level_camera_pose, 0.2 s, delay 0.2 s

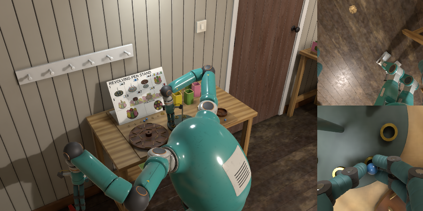R 54 1160 1566, 17 99 -3, -16 0 -99, 7, tips 0 -12 145, 12 11 146, -12 13 146. L -350 989 852, 0 100 0, -3 0 100, 126, tips 0 75 145, 12 -74 147, -12 -74 147. Base. Camera 1998, -2 55 84, 100 3 0
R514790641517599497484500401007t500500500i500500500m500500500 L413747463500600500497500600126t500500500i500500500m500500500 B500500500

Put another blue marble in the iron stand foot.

R514792641517599497484500401000t500502499i500499500m500498499
